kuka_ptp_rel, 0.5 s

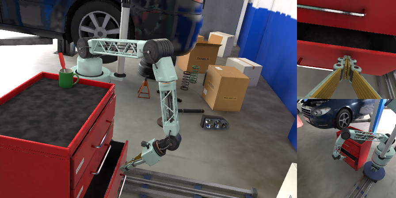R joints -49 72 88 -31 61 -14, 570 391 185, -1 -71 -71, -100 2 -1, 0. Torso joints 87. Camera 1754 537 1189, -91 -5 -42, -11 99 13

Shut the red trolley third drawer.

PTP_REL {A1 3.64, A2 -1.83, A3 8.63, A4 -5.31, A5 -6.19, A6 3.48}
